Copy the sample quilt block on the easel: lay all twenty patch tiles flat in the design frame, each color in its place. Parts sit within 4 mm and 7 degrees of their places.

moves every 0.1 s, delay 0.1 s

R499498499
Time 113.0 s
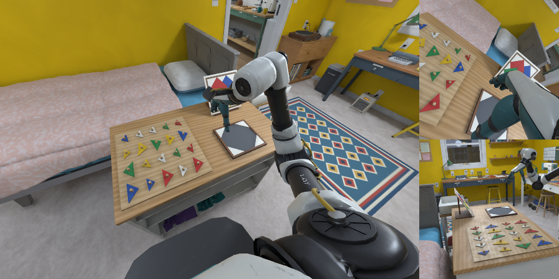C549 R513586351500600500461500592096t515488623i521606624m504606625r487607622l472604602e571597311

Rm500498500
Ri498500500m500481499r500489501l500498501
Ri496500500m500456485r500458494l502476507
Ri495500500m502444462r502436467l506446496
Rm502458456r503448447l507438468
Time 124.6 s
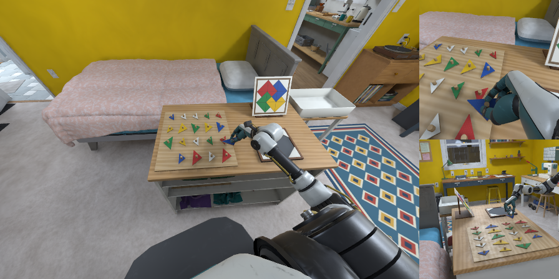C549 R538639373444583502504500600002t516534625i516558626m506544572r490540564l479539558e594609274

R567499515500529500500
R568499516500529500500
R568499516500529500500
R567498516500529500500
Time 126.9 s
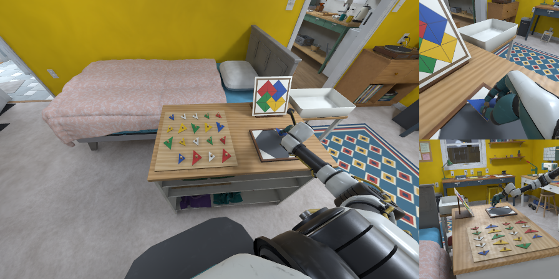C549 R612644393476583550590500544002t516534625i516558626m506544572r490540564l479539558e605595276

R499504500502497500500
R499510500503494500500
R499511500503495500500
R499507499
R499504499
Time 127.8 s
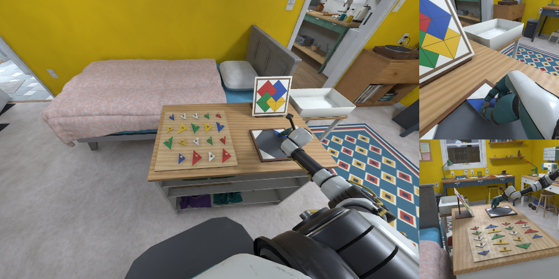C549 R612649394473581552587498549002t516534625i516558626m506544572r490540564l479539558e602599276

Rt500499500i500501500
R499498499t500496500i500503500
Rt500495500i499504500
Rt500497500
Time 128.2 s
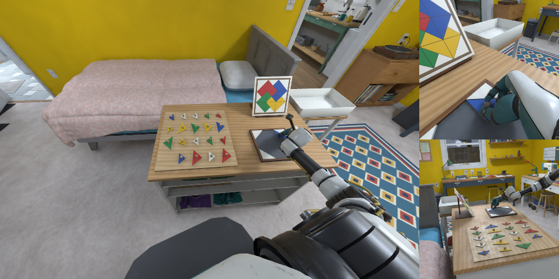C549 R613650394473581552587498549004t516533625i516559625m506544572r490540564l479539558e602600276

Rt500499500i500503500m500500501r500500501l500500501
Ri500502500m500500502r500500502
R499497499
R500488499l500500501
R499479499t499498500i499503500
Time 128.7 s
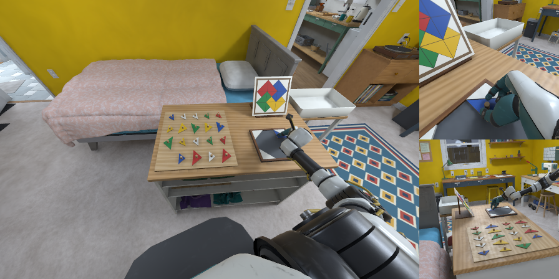C549 R613650394473581552587498549009t516530625i516563625m506544573r490540565l478539559e602600276

R493474498499497499500m500499501
R485477495497494498500r500500501
R472483492494489496500t500499500
R460490488491483494500i500501500
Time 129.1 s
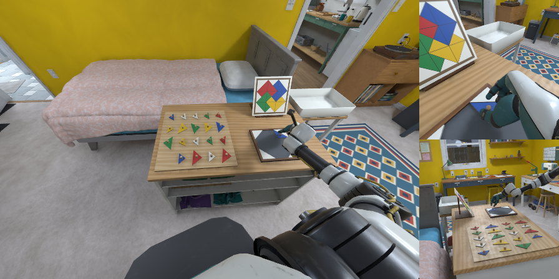C549 R610642393472582549585498552011t515528625i515565625m506544575r490540566l478539559e607592275

R446495485490477492500
R438497482489472490500
R434497480490468489500
R434496478491464488500
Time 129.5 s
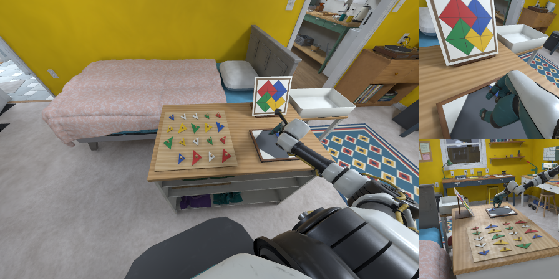C549 R591640387470591530567498574012t515528625i515565625m506543575r490540566l478539559e609590275

R435497475493462488500
R435498474496460488500
R436498471498459490500
R437498469499459491500
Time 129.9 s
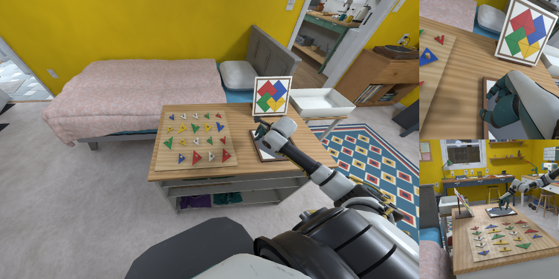C549 R565640377477597507521498598012t515528625i515565625m506543575r490540566l478539559e604598275

R438498467500461492500
R438499466501463493500
R446499469501468494500
R456500475501475495500
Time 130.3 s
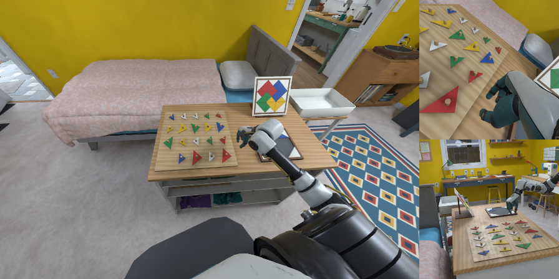C549 R541640364488599497468499595012t515528625i515565625m506543575r490540566l478539559e592611274

R470507483501483497500
R482513489501490499500
R492511494
hold
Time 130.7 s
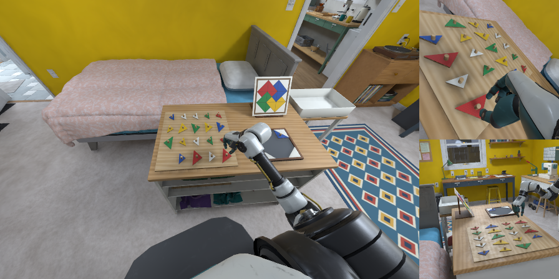C549 R528643357494600496444500583012t515528625i515565625m506543575r490540566l478539559e579622272

R499499500500500500500
hold
hold
R499506499
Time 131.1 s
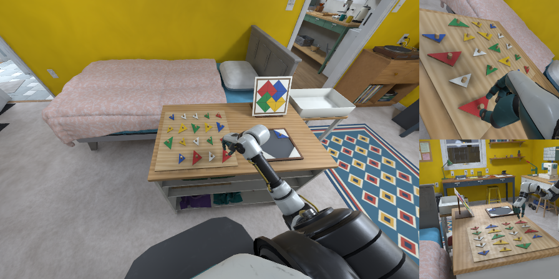C549 R527644357494600496443500582012t515528625i515565625m506543575r490540566l478539559e577623271

R500513498
R500515498
R499510499t500506500i500495500
R499505500
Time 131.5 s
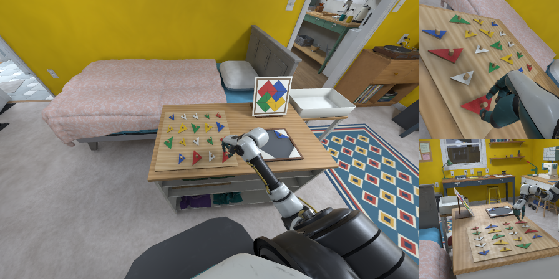C549 R527648356494600496444500583012t515528625i515565625m506543575r490540566l478539559e576624269

Rt500506500i500495500
Rt500505500i501495500
Rt500505500i501495500
Rt500505500i501495500
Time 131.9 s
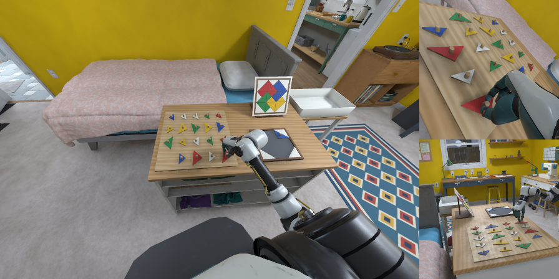C549 R527650356494600496444500583003t515534625i516560626m506543575r490540566l478539559e575624269

Rt500503499i500497499m500500499r500500499
Rm500500498r500500498l501500499
R499497499l501500498
R499491499m500500498r500500498
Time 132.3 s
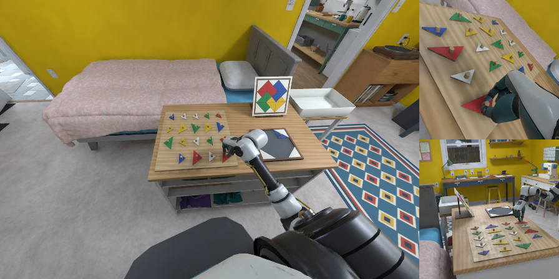C549 R527650356494600496444500583001t515535625i516559626m506543574r490540565l479539559e575624269

R500484500
R505479503500501500500
R512478507500503500500
R525481515500507500500
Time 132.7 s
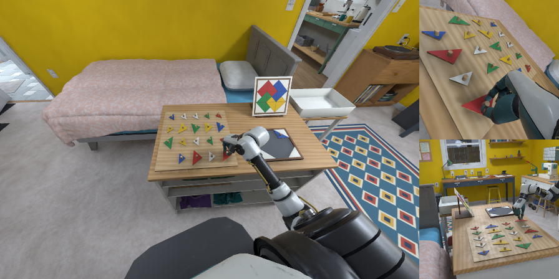C549 R528645357494600496444500583001t515535625i516559626m506543572r490540564l479539557e578622271

R536485522500511500500
R548491529500515500500
R555495534500517500500
R559498536500518500500
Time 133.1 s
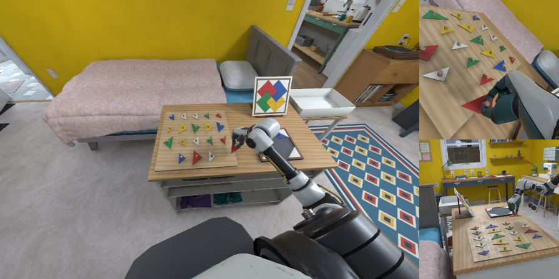C549 R541640365493600497456500590001t515535625i516559626m506543572r490540564l479539557e593610276

R559498536500518500500
R559498536501518499500
R557498535501517499500
R550499531501515499500
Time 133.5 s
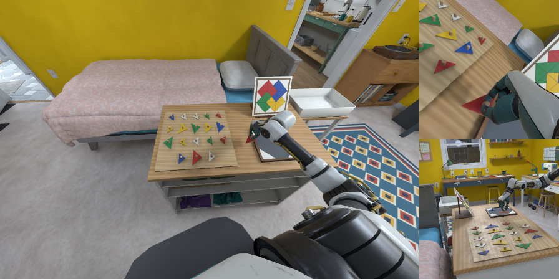C549 R565640380493600498479501598001t515535625i516559626m506543572r490540564l479539557e601598281

R542502525500513500500
R528508517500509499500
R516513510500505499500
R506511503501502499500
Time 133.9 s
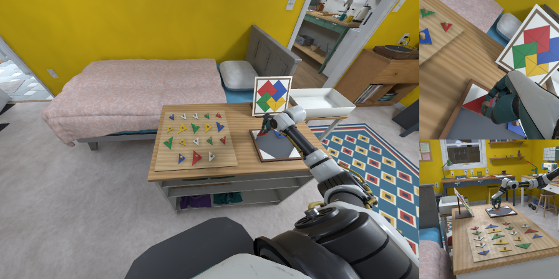C549 R583641391492600499497501600001t515535625i516559626m506543572r490540564l479539557e598598286

hold
hold
hold
hold
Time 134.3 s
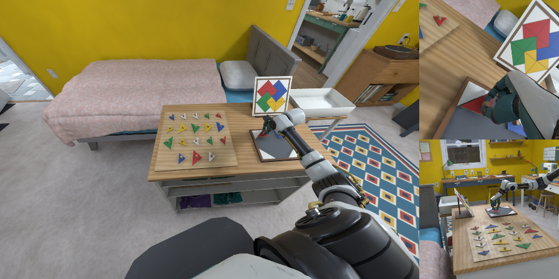C549 R585644392493600500499500600001t515535625i516559626m506543572r490540564l479539557e596600287

R499504499499501501500
R499509499498502502500
R499509499
R499506499
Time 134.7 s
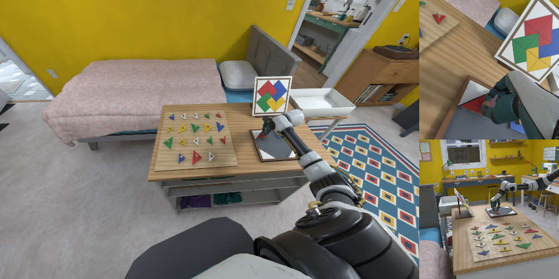C549 R585647392491600498501502600001t515535625i516559626m506543572r490540564l479539557e595601287

R500504499
R499503499
R498502499
R497502500t501502499i500498499m500500499
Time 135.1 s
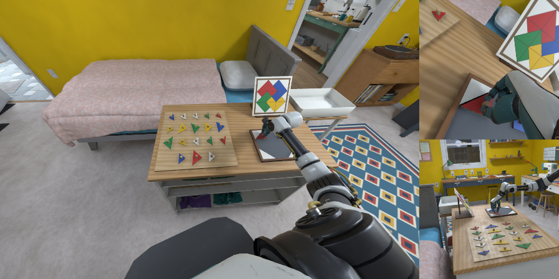C549 R585649392491600498501502600001t515535625i516559626m506543572r490540564l479539557e593602287

R498501500t500501500i500499500
Rt500499500i500501500m500500501
Rt500497500i500504500m500500501
Rt500495500i499505500
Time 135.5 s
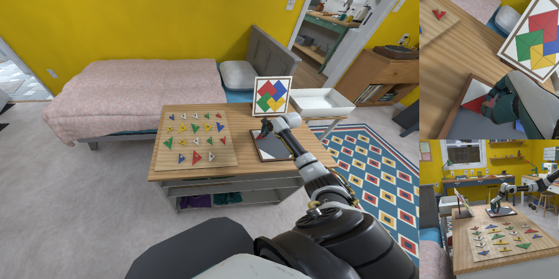C549 R584650392491600498501502600003t515534625i516559626m506543572r490540564l479539557e592603288

Rt500496500
Rr500500501l500500501
Rm500500501r500500502
R499496499l500500502
R499488499t500501500i500500499m500500501
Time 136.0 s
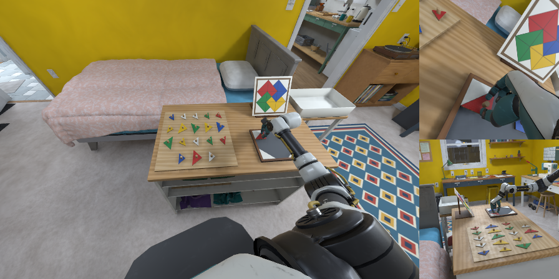C549 R584650392491600498501502600009t515530625i515564626m506544573r491540565l479539558e592603288

R499479499t500498500i500502500m500500501
R495475496500498500500
R487477492500494500500
R476484487500489500500i500501500
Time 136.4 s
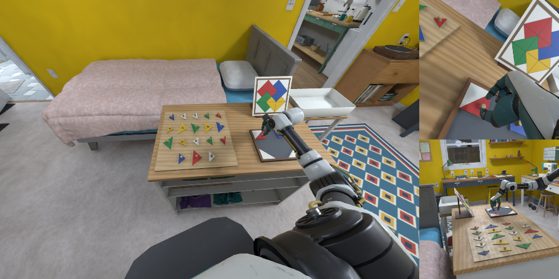C549 R583643392491600498499502600011t515528625i515565626m507544574r491540566l479539559e595600287

R465490482500484500500
R454495477500479500500
R447497473500475500500
R443499471500474500500
